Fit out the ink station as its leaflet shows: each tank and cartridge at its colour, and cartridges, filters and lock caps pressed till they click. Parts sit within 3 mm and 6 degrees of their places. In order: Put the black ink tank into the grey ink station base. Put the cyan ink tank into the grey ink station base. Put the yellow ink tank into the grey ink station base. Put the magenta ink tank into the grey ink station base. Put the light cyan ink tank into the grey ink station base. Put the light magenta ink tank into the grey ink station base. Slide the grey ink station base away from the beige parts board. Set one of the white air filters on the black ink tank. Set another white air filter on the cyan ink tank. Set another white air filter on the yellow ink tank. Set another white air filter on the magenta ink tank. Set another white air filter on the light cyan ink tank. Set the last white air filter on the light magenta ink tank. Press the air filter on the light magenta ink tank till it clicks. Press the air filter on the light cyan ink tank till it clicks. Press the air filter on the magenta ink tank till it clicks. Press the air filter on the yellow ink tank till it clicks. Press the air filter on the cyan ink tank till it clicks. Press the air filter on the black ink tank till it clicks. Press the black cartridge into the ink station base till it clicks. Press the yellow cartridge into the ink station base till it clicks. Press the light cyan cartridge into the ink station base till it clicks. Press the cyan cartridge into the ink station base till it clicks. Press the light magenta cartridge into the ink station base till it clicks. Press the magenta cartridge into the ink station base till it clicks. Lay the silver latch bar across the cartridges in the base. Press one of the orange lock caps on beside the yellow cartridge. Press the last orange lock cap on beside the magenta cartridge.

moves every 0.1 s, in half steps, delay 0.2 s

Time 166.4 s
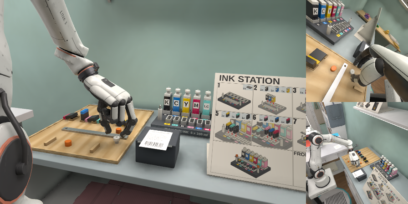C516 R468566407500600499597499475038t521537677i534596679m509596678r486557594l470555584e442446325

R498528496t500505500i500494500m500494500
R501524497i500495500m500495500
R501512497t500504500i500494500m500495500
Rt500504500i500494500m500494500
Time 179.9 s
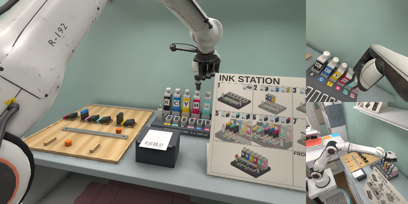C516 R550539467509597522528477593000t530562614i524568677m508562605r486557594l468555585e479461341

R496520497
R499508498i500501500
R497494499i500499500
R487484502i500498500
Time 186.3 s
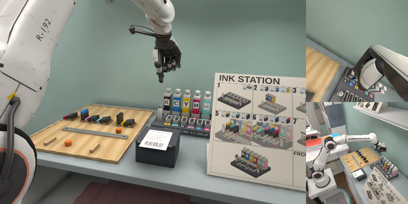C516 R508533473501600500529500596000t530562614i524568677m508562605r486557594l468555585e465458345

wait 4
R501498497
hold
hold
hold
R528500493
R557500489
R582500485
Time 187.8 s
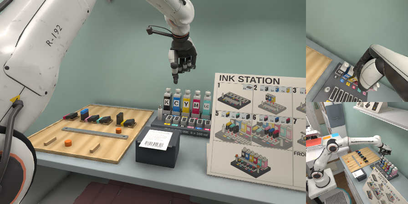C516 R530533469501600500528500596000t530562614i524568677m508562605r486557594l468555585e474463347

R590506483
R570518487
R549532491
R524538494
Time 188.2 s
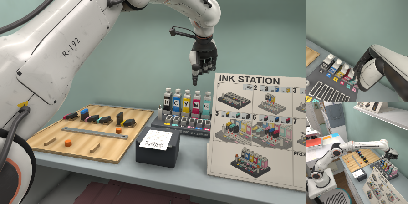C516 R548534467500600500528500596000t530562614i524568677m508562605r486557594l468555585e482468349

R509536495
R501522497i500499500
R500522496i500501500
R502522495i499503501
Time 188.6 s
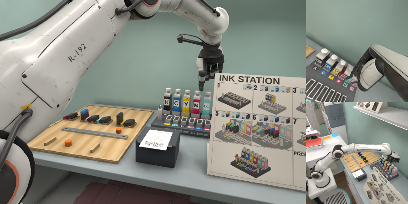C516 R553540466501600501528499596000t530562614i525565676m508562605r486557594l468555585e486472350

R504522494i499503501
R504522494
R502522495i499505502
R502524495i499506502
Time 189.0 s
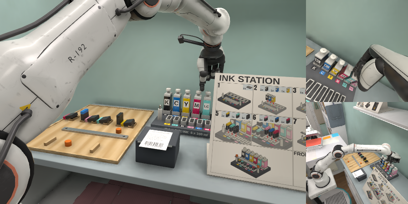C516 R555540466501600501528498596000t530562614i525564676m508562605r486557594l468555585e486472350

R502524495i499507502
hold
hold
R494522496i499508503
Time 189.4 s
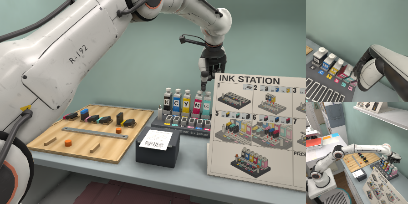C516 R556540466501600502529498596000t530562614i525565676m508562605r486557594l468555585e487473350

R492518497i498509503
R489500496
R487478497i499508502
R473462496i499505501
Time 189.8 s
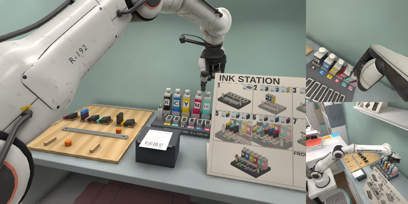C516 R555540465501600501528499596000t530562614i524568677m508562605r486557594l468555585e487473350

R459454490i500499500
R456470489
R466486490i500501500
R479494495
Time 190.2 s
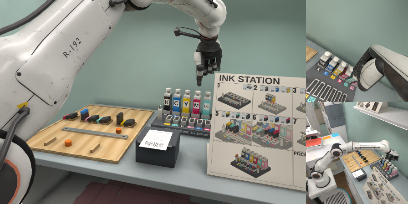C516 R549533464501600501528499596000t530562614i524568677m508562605r486557594l468555585e483468348

hold
Ri500498500
hold
Ri500500501
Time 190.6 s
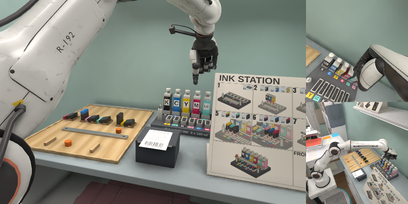C516 R546532464501600500528500596000t530562614i524568677m508562605r486557594l468555585e480465346

Rt499501511i498513504
Rt497491539i496539507
Rt494458559i497563503l501500500
Rt493432549i497562497
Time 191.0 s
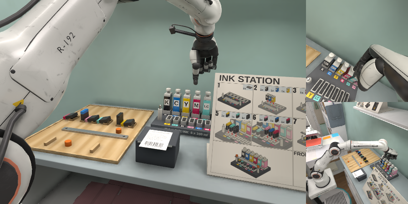C516 R546532464501600500528500596000t529562629i523582681m508562605r486557594l468555585e481465346

Rt495434522i501543494l501500500
Rt498462501i501520495l501500500
Rt499484497
hold
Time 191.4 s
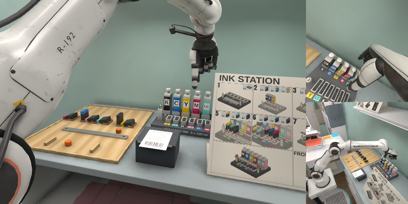C516 R546532464501600500528500596093t522490677i521646677m508562605r486557594l469555585e481465346

hold
hold
R489488496t500508502i500498501
R474478493500498500500t500514502i500492502
R447484489t500516501i500489501
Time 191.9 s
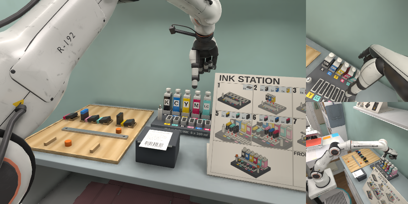C516 R546532463501600500528500596099t521485675i522648676m508562605r486557594l470555585e480465346

R425500484500498500500t500511500i500489501
R405508481500496500500t500509500i500488500
R400508479t500511500i500488500
R397512478497496499500t500512500i500489500
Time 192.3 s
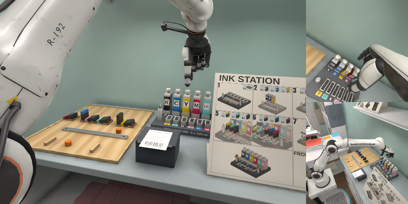C516 R535530462501600500527499596077t521501677i522636678m508562605r486557594l470555585e474459342

R400518479t500510500i500489500
R400526479498496501500t500509500i500488500
R402536480t500509500i500488500
R407544480499496503500t500509500i500490500
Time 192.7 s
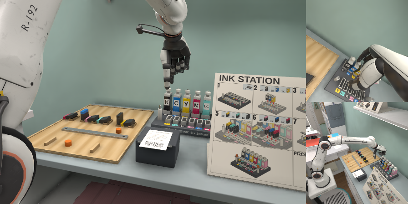C516 R511534457502600500525499597055t521515677i522620678m508562605r486557594l470555585e461450332

R410548481t500501500i500497500l501500499
R410550481t500505499i500494499m501500497r500501497l501501497
R410550481500496500500t500502500i500498500m501500500r500501500l501500500
R411548480t500502500i500497500r500500501
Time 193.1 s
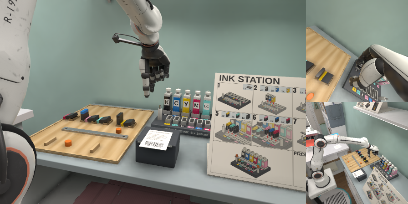C516 R493543454501600500523500597041t521523677i522609678m508562605r486557594l470555585e456447328

R418544481t500505500i500494500m500500499r500500499l500500499
R429538484499498503500t499500500i500501500m499500501r500500501l500500501
R442534487499496503500t500499500
R464526491m500500502l500500501
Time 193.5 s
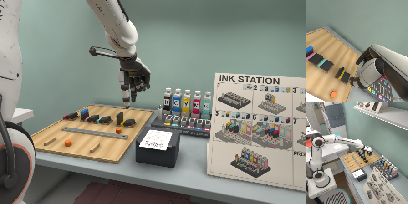C516 R472555450502600500521500598034t521527677i522604678m509562604r486557592l470556583e450446325

R481518494t500499500
R494508496
R499502498
hold
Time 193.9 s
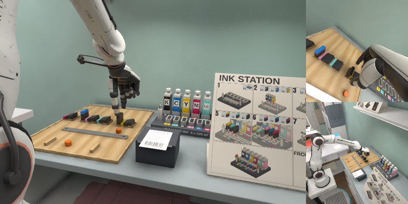C516 R464561449501600500520500598038t521525677i522608678m509562606r486557594l469555585e449446326

hold
R501498497
hold
hold
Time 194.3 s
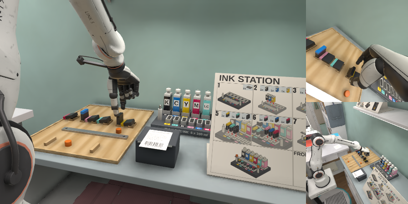C516 R464561449501600500520500598038t521525677i522608678m509562606r486557594l469556585e449446326

R502508499502504499500t500506500i499495500
R504520498502506499500
R501528497t500506500
R501526497t500505500i500495500
R501518497t500505500i500495500
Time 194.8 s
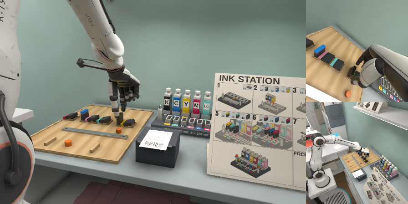C516 R465565449501600500522500597031t521531677i521604678m509562606r486557594l469556585e449447328

R501512497t500504500i500495500
R501506497t500504500i500495500
R502496499t500504500i500495500
R504470498t500501500i500499500
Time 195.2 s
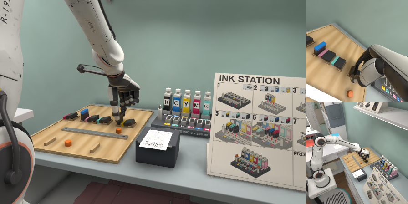C516 R465568449501600500522500597024t521535677i521599678m509562606r486557594l469556585e450448330

R510446497t501504499i501495499m500500499r500500499l501500499
R532434497t501508498i501492498m500500496r500500496l501501496
R558438495500502500500t501510498i501490498m500499495
R581446492m500500495r500500496l501501496
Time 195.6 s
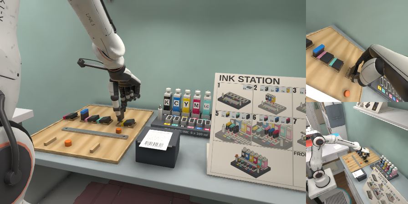C516 R466561449501600501522499597023t521536677i522598678m509562605r486557594l470556584e449446327

R592452491498502501500t501510498i501489498m500500495r500500496l501501497
R597456493i501490498m500500495r500500496l501501497
R597458493500504500500m500500496r500501496l500501497
R599462492m500500496r500501496l500501497
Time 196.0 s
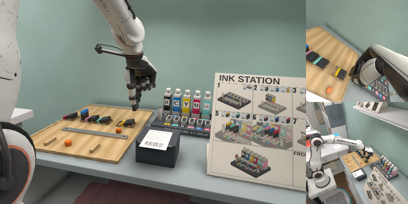C516 R487548447501600500524500597021t521537677i522597678m509562597r486557587l470557578e454445323

R598470490499502498500m500500496r500501496l500501497
R600494490499504498500m500500496r500501496l500501497
R598520490
R592538491m500501497r499501497l500501498
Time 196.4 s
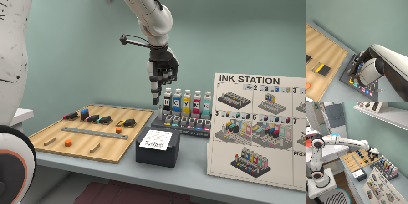C516 R509543446501600500526500597021t521537677i522597678m509562592r486558582l469559575e460447325

R586544492500502500500
R572542492502504499500m500502498r499502498
R557534493
R536524495
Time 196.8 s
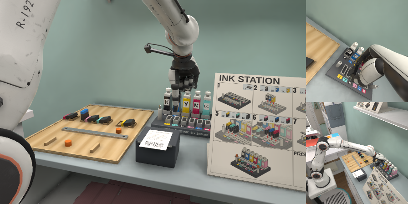C516 R527552444500600500527501596022t521537677i522597678m509563589r486559580l469560573e469452332

R521520496
R506510499
hold
hold
